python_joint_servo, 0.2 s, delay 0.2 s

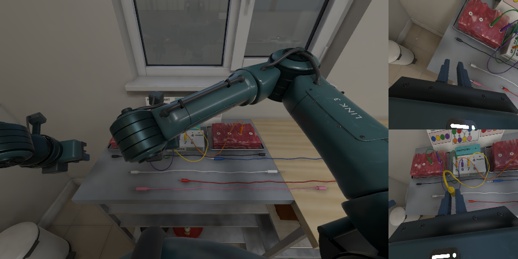R joints 103 12 -95 120 59 -100 112, 424 4 230, 69 -7 -72, -9 -100 0, 11. L joints 114 63 -119 126 61 -63 72, 477 249 169, 56 -1 -83, -1 -100 1, 19. Torso joints 376. Base. Head -14 39. Camera 112 -20 515, 75 -19 -63, -25 -97 0
right.servo_j([1.796, 0.206, -1.653, 2.102, 1.037, -1.737, 1.953])
right.gripper.move(0.011)
left.servo_j([1.984, 1.092, -2.079, 2.207, 1.062, -1.097, 1.259])
left.gripper.move(0.019)
torso.move(0.376)
base.move(0.000, 0.000, 0.000)
head.move(-0.249, 0.679)

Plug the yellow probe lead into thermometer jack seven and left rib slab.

right.servo_j([1.796, 0.210, -1.652, 2.106, 1.036, -1.737, 1.954])
right.gripper.move(0.000)
left.servo_j([1.984, 1.090, -2.079, 2.208, 1.061, -1.100, 1.262])
base.move(0.007, 0.049, 0.070)
